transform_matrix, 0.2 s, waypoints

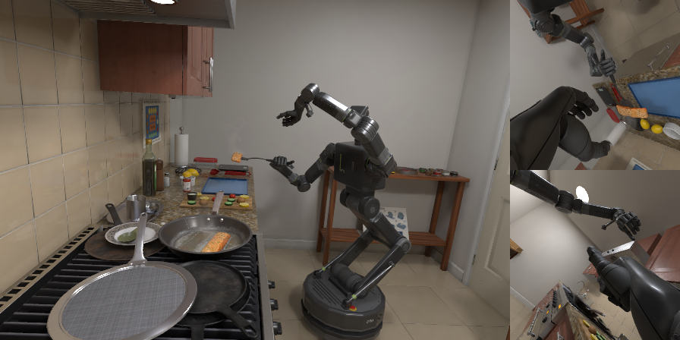R 452 -125 1029, 36 83 -43, 1 46 89, 0, tips 65 95 80, 23 47 56, 5 42 54, -12 40 51, -29 42 59. L 542 -2 1324, 67 -62 -41, 73 46 50, 54, tips 15 -12 124, 21 -81 126, 4 -82 125, -13 -82 122, -28 -84 109. Base. Camera 1268 1452 1417, -37 -90 -22, -93 36 6
right matrix: -0.932 0.014 0.363 0.452 0.328 0.460 0.825 -0.125 -0.155 0.888 -0.434 1.029; gripper: 0.000; thumb: 0.065 0.095 0.080; index: 0.023 0.047 0.056; middle: 0.005 0.042 0.054; ring: -0.012 0.040 0.051; little: -0.029 0.042 0.059
left matrix: 0.116 0.734 0.669 0.542 0.637 0.462 -0.617 -0.002 -0.762 0.497 -0.414 1.324; gripper: 0.054; thumb: 0.015 -0.012 0.124; index: 0.021 -0.081 0.126; middle: 0.004 -0.082 0.125; ring: -0.013 -0.082 0.122; little: -0.028 -0.084 0.109
base: 0.000 0.000 0.000

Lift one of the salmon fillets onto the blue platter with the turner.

right matrix: -0.929 0.009 0.369 0.467 0.331 0.465 0.821 -0.115 -0.165 0.885 -0.435 1.020; index: 0.023 0.049 0.056; middle: 0.005 0.046 0.053; ring: -0.012 0.042 0.050; little: -0.029 0.044 0.058
left matrix: 0.113 0.736 0.667 0.542 0.633 0.464 -0.620 -0.001 -0.766 0.492 -0.414 1.324; middle: 0.004 -0.081 0.125; little: -0.027 -0.084 0.109
base: 0.000 -0.001 0.000
